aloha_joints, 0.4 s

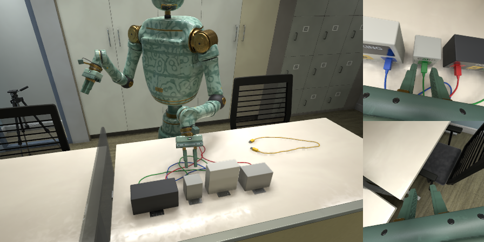R joints 14 14 -3 134 56 -127 57, 458 -261 274, 64 0 -77, 0 -100 1, 27. L joints 1 18 4 105 16 -87 71, 445 436 100, 47 44 -77, 69 -73 0, 27. Torso joints 394. Base. Camera 1019 817 685, -70 -53 -48, -60 80 0
[0.021, 0.309, 0.074, 1.832, 0.283, -1.521, 1.232, 0.25, 0.242, 0.251, -0.061, 2.332, 0.971, -2.216, 1.000, 0.25, 0.394, 0.000, 0.000, 0.000]

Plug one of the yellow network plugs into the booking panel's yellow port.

[-0.162, 0.515, 0.254, 2.141, 0.718, -1.599, 1.003, 0.25, 0.241, 0.252, -0.060, 2.332, 0.971, -2.215, 0.999, 0.25, 0.394, 0.000, 0.000, 0.000]
